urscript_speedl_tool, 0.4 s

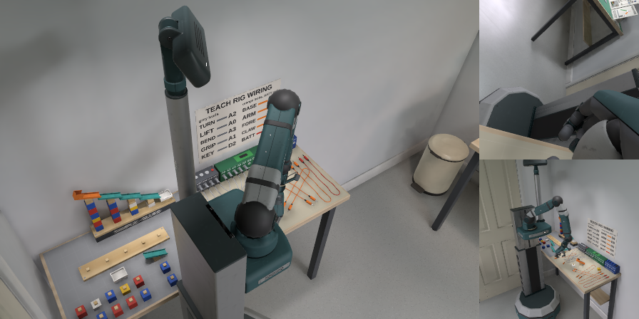R 146 1344 996, -22 97 15, 5 16 -99, 13, tips 18 27 106, 17 67 108, 6 43 74. Base. Camera 1449, 1 71 70, 100 -1 0

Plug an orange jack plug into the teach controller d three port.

speedl(in_tool([-0.094, -0.046, 0.164, -0.34, 0.26, 0.02]), a=5)
rq_move(221)
set_thumb([0.000, 0.000, 0.000])
set_index([0.000, 0.000, 0.000])
set_middle([0.000, 0.000, 0.000])
set_base([0.000, 0.000, 0.000])
